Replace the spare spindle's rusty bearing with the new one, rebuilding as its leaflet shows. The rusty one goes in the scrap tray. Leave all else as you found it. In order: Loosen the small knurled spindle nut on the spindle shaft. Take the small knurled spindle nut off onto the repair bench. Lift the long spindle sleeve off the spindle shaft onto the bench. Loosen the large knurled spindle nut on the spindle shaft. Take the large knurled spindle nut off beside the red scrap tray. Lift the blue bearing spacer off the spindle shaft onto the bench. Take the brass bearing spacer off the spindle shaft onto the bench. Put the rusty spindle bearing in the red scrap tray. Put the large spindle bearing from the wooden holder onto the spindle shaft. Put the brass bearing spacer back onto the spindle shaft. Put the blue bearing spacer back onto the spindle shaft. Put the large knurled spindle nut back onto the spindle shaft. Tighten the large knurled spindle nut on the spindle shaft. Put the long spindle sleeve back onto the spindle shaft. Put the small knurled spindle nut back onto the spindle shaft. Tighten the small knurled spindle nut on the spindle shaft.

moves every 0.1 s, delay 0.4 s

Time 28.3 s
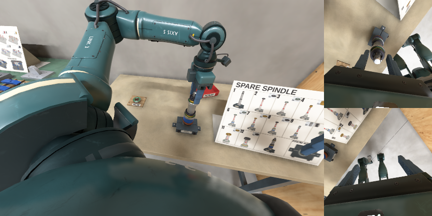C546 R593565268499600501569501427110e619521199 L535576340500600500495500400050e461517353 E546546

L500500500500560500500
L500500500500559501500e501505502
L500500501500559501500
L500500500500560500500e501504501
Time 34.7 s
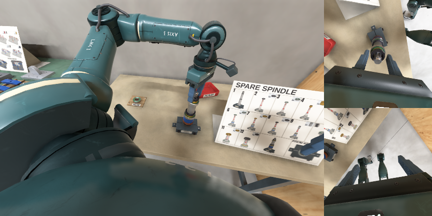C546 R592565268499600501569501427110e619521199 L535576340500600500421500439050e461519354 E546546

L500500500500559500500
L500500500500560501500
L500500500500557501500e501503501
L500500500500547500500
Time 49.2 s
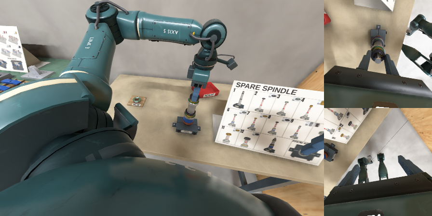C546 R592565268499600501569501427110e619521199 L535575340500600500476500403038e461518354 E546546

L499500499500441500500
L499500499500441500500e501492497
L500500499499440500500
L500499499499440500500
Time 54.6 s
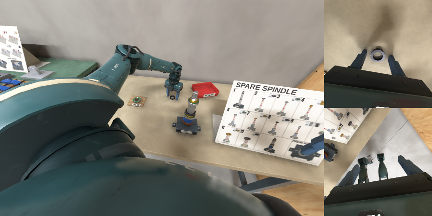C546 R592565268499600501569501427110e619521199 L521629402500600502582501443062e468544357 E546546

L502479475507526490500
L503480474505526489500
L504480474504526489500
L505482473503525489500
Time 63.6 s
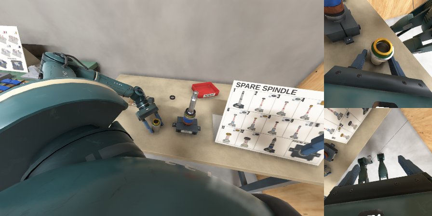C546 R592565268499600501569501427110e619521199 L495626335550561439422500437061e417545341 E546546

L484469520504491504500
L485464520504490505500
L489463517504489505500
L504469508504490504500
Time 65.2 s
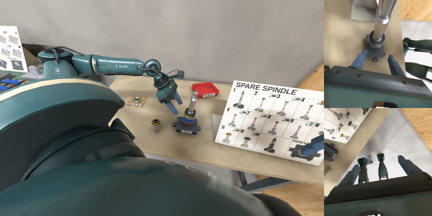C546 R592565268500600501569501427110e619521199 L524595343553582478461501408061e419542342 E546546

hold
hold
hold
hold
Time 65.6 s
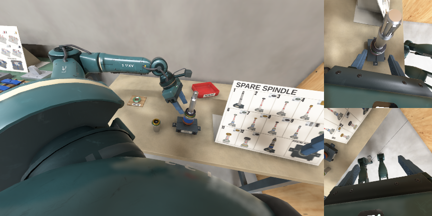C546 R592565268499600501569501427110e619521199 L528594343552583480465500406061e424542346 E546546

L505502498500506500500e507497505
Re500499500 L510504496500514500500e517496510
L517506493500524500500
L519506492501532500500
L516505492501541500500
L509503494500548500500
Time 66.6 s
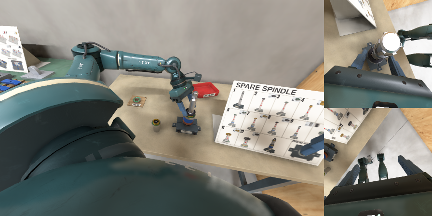C546 R593565268500600501569501427110e619521199 L535597340537583459426501433061e440542353 E546546

L496501501501559500500
L497500502501559500500e548494494
Re500499500 L497500503501558500500e542483492
L498500503500554500500e535474490
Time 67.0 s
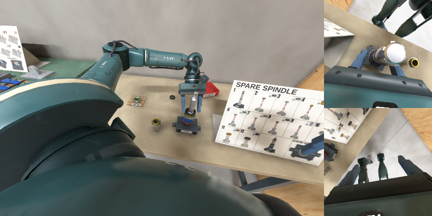C546 R592564268500600501569501427110e619521199 L535596339496583444400500508061e464542357 E546546

L498500503500541500500
L499500502500526500460
L499500501500513500460
L500500501500505500460
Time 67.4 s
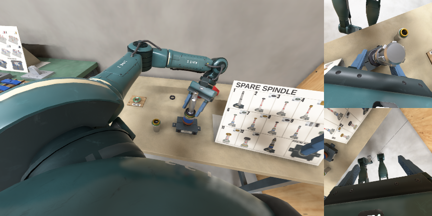C546 R592565268499600501569501427110e619521199 L534597339456583467440500580061e484539355 E546546

L500500501501500500460
L500500501501500500490
L500500501500500500490
L500500501500500500490
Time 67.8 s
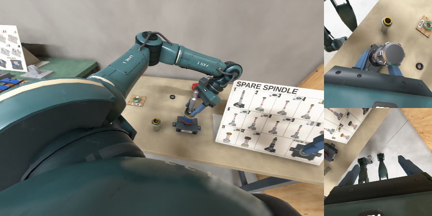C546 R593563268500600501569501427110e619520199 L534596340446583488480500598048e490534353 E546546

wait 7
L500500500500488500500
L500500499500474500500
L501500498500458500500
L502500498500446500500
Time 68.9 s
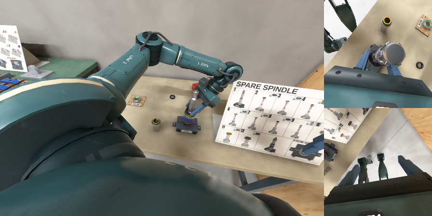C546 R592564268499600501569501427110e619520199 L534596340445583489480500598047e490534353 E546546

L502500498500440500500e460504509
L503500498500439500500
L503500499500440500500
L504500500500439500500e441498500
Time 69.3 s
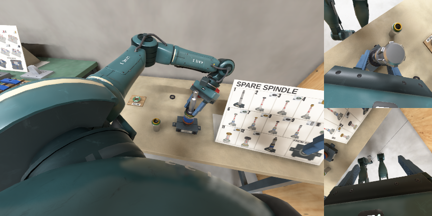C546 R592564268499600501569501427110e619520199 L534596339455583468442500582047e486535354 E546546

L504500501500439500500
L503501502500441500500
L503501502500444500500
L502501503500447500500
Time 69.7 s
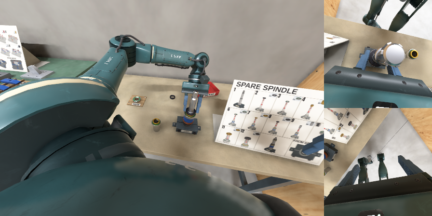C546 R593564268499600501569501427110e619520199 L535596339496583445400500509047e467537357 E546546

L502501503500452500500
L501501503500457499500e475497490
L501501503500461499500
L500501503500463500500
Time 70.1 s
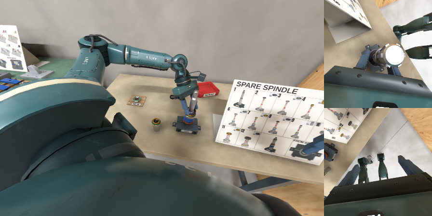C546 R593563268499600501569501427110e619520199 L537596339537584460426501433047e445536354 E546546

L500501503500463500500
L500501503500464500500
L499501503500463500500
L499501503499461500500
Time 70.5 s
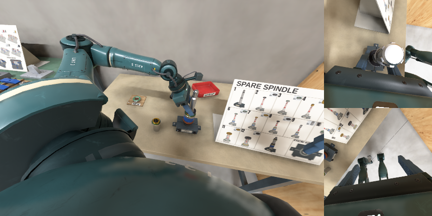C546 R593563268499600501569501427110e619520199 L537595340554583489478501402047e434535351 E546546

L499501503499458500500
L498501503500455500500
L497501503500450500500
L497501503499445500500e568498508
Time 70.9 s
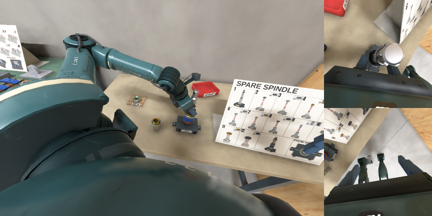C546 R592563268499600501569501427110e619520199 L537595341553583519531501405047e436535351 E546546

L496501502499442500500
L496501501500441500500e562500497
L496501500500440500500e557486490
L496501499500444500500e546469486
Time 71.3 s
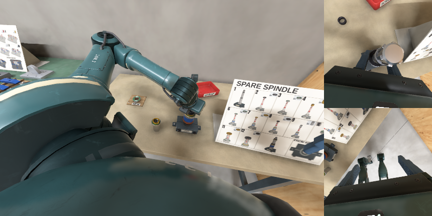C546 R592563268499600501569501427110e618520199 L536595342530582548584501446047e455534356 E546546

L497501499501455500500e533473487
L498501499500469500500e518486492
L499501499500485499500
hold
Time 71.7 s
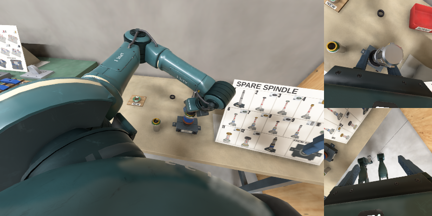C546 R592563268500600501569501427110e619520199 L535595342484583554596501527047e481532355 E546546

hold
L500501500500500500511
L500501500500502500500
L501500500500512499500
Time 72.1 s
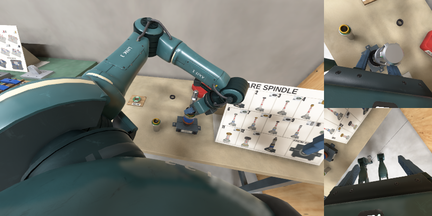C546 R592564268499600501569501427110e619520199 L534595342466583545579500561047e490525351 E546546

L502500501500524499500
L502500502500540499500e479491504
L503500502500552500500
L504499500500558500500
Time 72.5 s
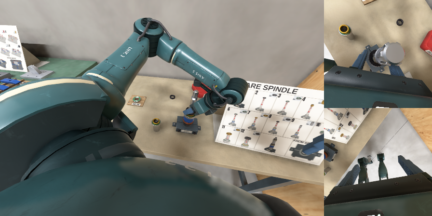C546 R592564268499600501569501427110e619520199 L534596342467582546581500559058e491525351 E546546

L504500499500558500500e444497506
L504500499500559500500e432501503
L503500498500556500500e429508498
L502500498500551500500e436509493
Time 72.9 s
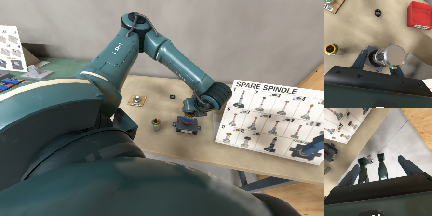C546 R593564268499600501569501427110e619520199 L535596343499583556600500501058e482523353 E546546

L502500497500545500500e450505490
L502499497500541500500
L501500498500538500500
L500500498500535500500
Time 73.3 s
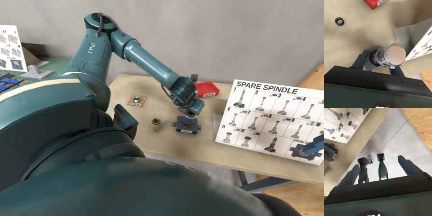C546 R593563268499600501569501427110e619520199 L537595342541583539568501427058e456523355 E546546

L501500498500533500500e487508497
L501500498501532500500e492516500
L500501498501534500500
L498501498500535500500
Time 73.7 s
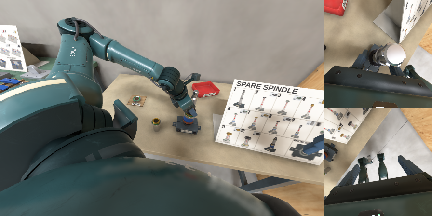C546 R593563268499600501569501427110e619520199 L537595341555583510517501401058e438525351 E546546

L499500497500536500500
L499500497500541500500
L498500497500546500500
L498499497500551500500
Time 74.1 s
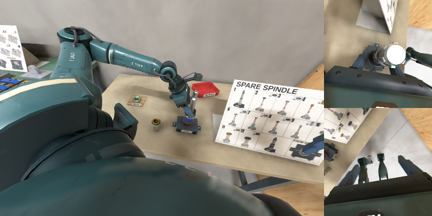C546 R593564268500600501569501427110e619520199 L537596340553583484470501405058e435530350 E546546

L497499497500556500500
L497500498500559500500
L497500499500560500500e559498503
L496500500500560500500
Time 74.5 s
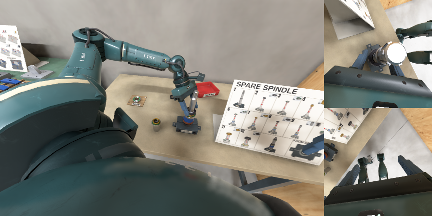C546 R593564268500600501569501427110e619520199 L536596339534583456421500439058e443532354 E546546

L496500501500559500500
L496501502500559500500e549495492
L497500503501559500500
L498499503501552500500
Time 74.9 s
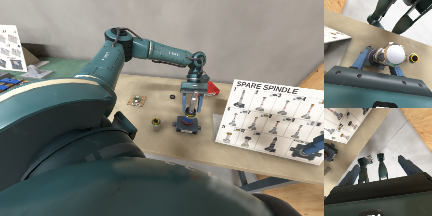C546 R593563268500600501569501427110e619520199 L535595339489583446402500519058e466532357 E546546

L499500502500540501500
L500501502500526500460
L500500501500512500460
L500500500500497500460
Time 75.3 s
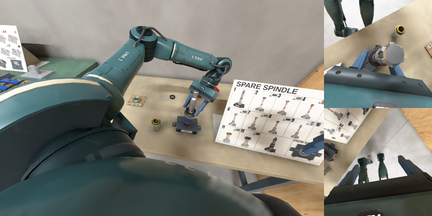C546 R592564268499600501569501427110e619520199 L534595339452583472450500587058e486530354 E546546

L500499499500483500490
L500500498500468500490e485502505
L501500497500453500490
L502500497500443500500
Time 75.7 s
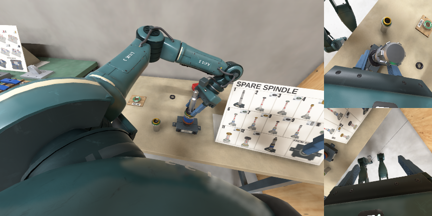C546 R592564268499600501569501427110e619520199 L534596340445583489479500598048e491530352 E546546

L503500497500440500500e456503509
L503500498500441500500
L503500499500441500500e444499503
L504500500500441500500
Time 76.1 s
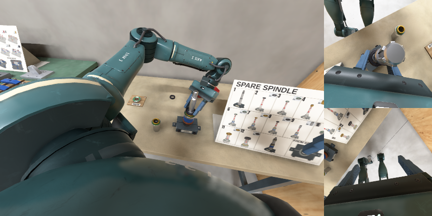C546 R592564268499600501569501427110e619520199 L534596339459583463433500574047e486531354 E546546

L504500501500441500500
L503500501500443500500e445498490
L503500502500447500500
L502500502500451500500
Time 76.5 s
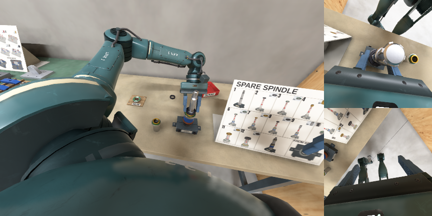C546 R593564268499600501569501427110e619520199 L535596339502583445400500496047e465532357 E546546

L502500502500457499500
L501500502500463499500
L501500502500466500500
L501500502500466500500e494507498
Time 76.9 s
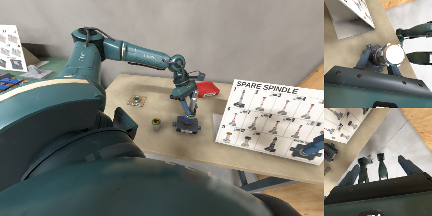C546 R593563268499600501569501427110e619520199 L537595339541583464434500425047e443531354 E546546

L500500503500465500500e498513501
L500500503500465500500
L500500503500464500500
L499500503500461500500
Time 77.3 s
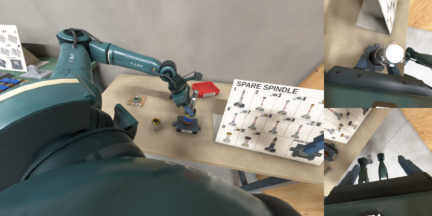C546 R593563268499600501569501427110e619520199 L537595340555583491483501402047e434531350 E546546

L499500503500458500500
L499500503500454500500
L498500503499449500500e563497511
L497500503499444500500
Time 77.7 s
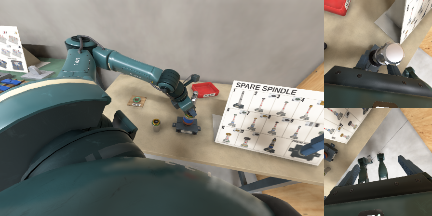C546 R592565268499600501569501427110e619521199 L537596341553582520534501406047e436536351 E546546

L497500502500441500500e569501501
L496500501500440500500e563498495
L496501500500440500500e556483489
L497500499500446500500e543475487
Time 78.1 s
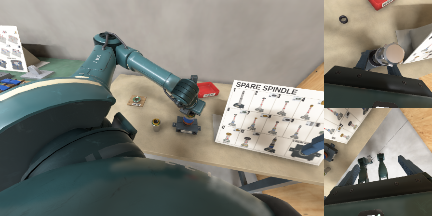C546 R593564268500600501569501427110e619520199 L536595342529582549586500449047e456534356 E546546

L498500499501458500500e530478488
L499500499501473500500e517485492
L500500500500487500500
L500500500
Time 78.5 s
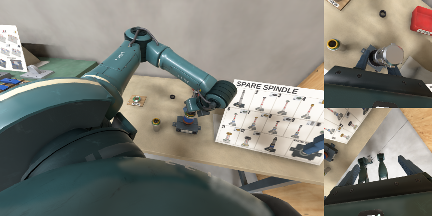C546 R593563268500600501569501427110e619520199 L535595342483583553595500532047e482531355 E546546

hold
hold
L500500500500501500511
L501500500500503500500
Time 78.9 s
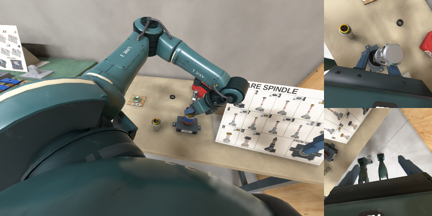C546 R593563268500600501569501427110e619520199 L534595342466583545579500562047e490525351 E546546

L501500501500512500500
L501500501500524500500
L502500501500540500500
L503500501500552500500e466490507
L503500501500558500500
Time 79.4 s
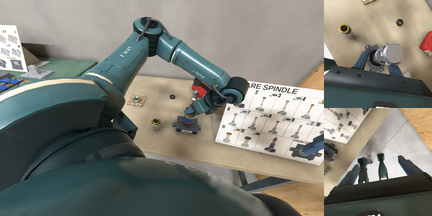C546 R592563268499600501569501427110e619520199 L534595342466583545580500560057e490525351 E546546

L504500500500558500500e444496506
L504500499500558500500e434502503
L503500498500556500500e430508498
L502500497500551500500
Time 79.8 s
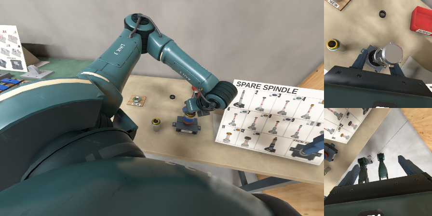C546 R592563268499600501569501427110e619520199 L535595343494583556599500511058e482522353 E546546

L502500497500546500500e448506490
L501500498500541500500
L501499498500538500500
L501500498500534500500
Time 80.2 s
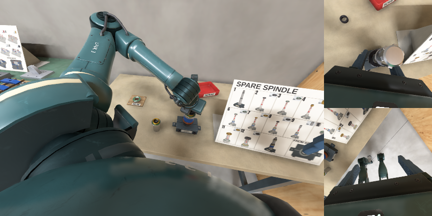C546 R593564268499600501569501427110e619520199 L537595342537583543575500434058e456523355 E546546

L501500498500533500500e488510497
L501500498501533500500e491516500
L499500498501534500500
L499500498500535500500
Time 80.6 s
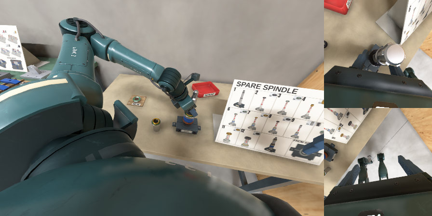C546 R593563268499600501569501427110e619520199 L537595341554583514524501403058e438526351 E546546

L499500497500536500500
L499500497500541500500
L498500497500546500500
L498500497500551500500
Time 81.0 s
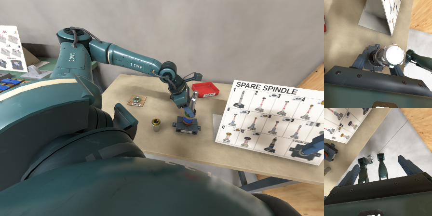C546 R593564268499600501569501427110e619521199 L537596340554583488476501403058e435531350 E546546

L497500497500556500500
L497500498500559500500
L496500499500560500500e561500504
L496500500500560500500e559498499
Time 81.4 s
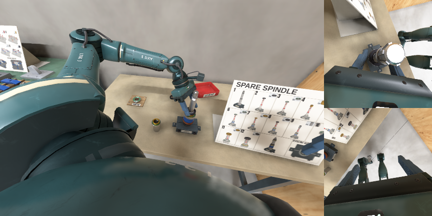C546 R593564268500600501569501427110e619521199 L537596340538583460427500432058e443532354 E546546

L496500501500560500500e555498495
L497500502500559500500e548497492
L497501503501559500500
L498500503501553500500
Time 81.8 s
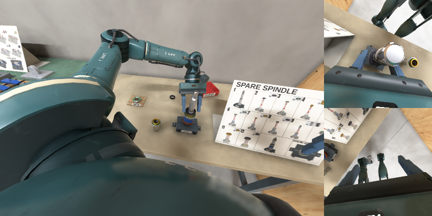C546 R592564268500600501569501427110e619521199 L535596339496583445400500508058e465533357 E546546

L499500502500541500500e519494493
L499500502500526500460
L499500501501512500460
L500500500501497500460
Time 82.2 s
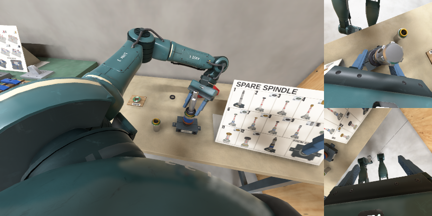C546 R592564268500600501569501427110e619520199 L534595339455583467442500581058e486532354 E546546

L500500499500483500460
L501500498500467500490
L501500497500453500490e476505508
L502500497500444500490
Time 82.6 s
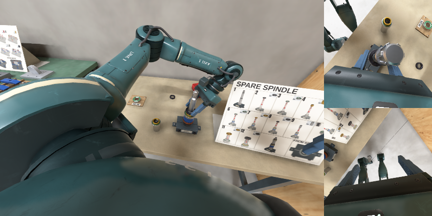C546 R593564268499600501569501427110e619520199 L534595340446583489480500598048e491530352 E546546

L503500498500441500500e456501508
L503500498500441500500
L504500499500441500500
L504500500500440500500e441500499
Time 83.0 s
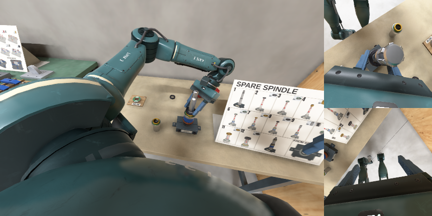C546 R592564268499600501569501427110e619520199 L534595339455583467441500580047e485531354 E546546

L504501501500440499500e441498494
L503501502500443499500e445498490
L503501502500448500500
L502501503500451500500
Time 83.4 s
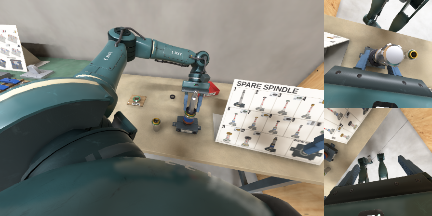C546 R593563268499600501569501427110e619520199 L535595339495583445400500508047e465532357 E546546

L502501503500457500500
L501501503500462499500
L501501503500464500500
L500501503500464500500e493508498
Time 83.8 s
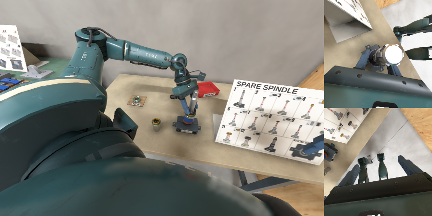C546 R593563268499600501569501427110e619520199 L537595339538583460427500432047e443531354 E546546

L500501503500464500500e499514501
L500501503500464500500
L500501503500462500500
L499501503500459500500
